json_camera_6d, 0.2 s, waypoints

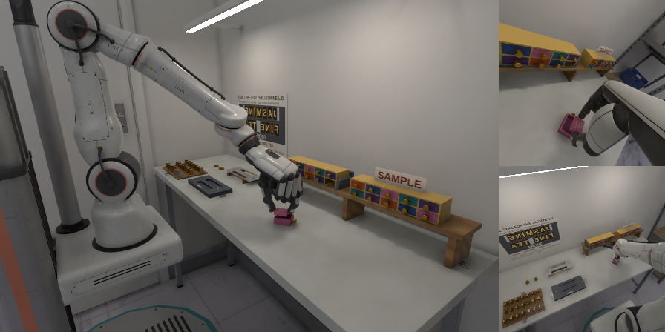R 95 121 827, 6 96 28, 92 5 -40, 20, tips 22 38 176, 22 94 178, 9 64 90, -14 59 81, -31 59 73. Base. Camera 405, -4 -96 -28
{"arm": {"position": [0.095, 0.121, 0.827], "rotation": [0.397, -0.282, 0.874, 0.916, 0.054, -0.398], "gripper": 0.020, "thumb": [0.022, 0.038, 0.176], "index": [0.022, 0.094, 0.178], "middle": [0.009, 0.064, 0.090], "ring": [-0.014, 0.059, 0.081], "little": [-0.031, 0.059, 0.073]}, "base": [0.000, 0.000, 0.000]}

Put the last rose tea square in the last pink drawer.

{"arm": {"position": [0.102, 0.125, 0.839], "rotation": [0.407, -0.285, 0.868, 0.911, 0.058, -0.408], "gripper": 0.004, "thumb": [0.022, 0.043, 0.175], "index": [0.022, 0.089, 0.177], "middle": [0.009, 0.064, 0.090], "ring": [-0.014, 0.060, 0.080], "little": [-0.030, 0.059, 0.073]}, "base": [0.001, 0.000, 0.000]}
